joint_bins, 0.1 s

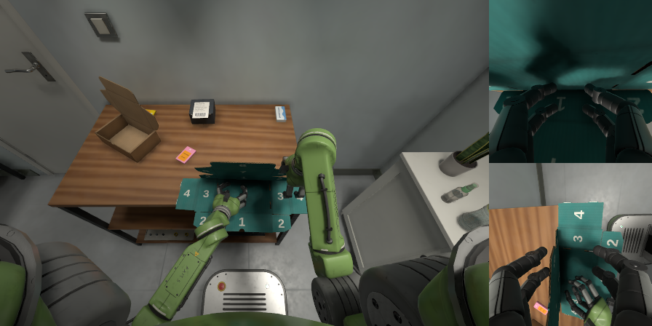R joints -10 -44 80 89 55 -145 -114, 419 -150 968, 25 0 -97, -97 -1 -25, 70, tips 18 -43 147, 18 43 147, -18 43 147, -18 -41 146. L joints -32 -25 0 121 -8 -49 -51, 448 41 830, 81 -21 -55, 26 97 0, 41, tips 19 28 146, 18 -29 147, -18 -28 146, -18 28 147. Torso joints 710. Base. Head 0 56. Camera 98 1 1545, 56 0 -83, 0 -100 0

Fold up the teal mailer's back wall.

131 156 126 98 130 127 127 143 128 128 128 128 128 128 128 128 128 128 128 128 128 128 128 128 128 128 128 87 128 128 128 128 128 128 128 128 128 128 128 128 128 128 128 128 128 128
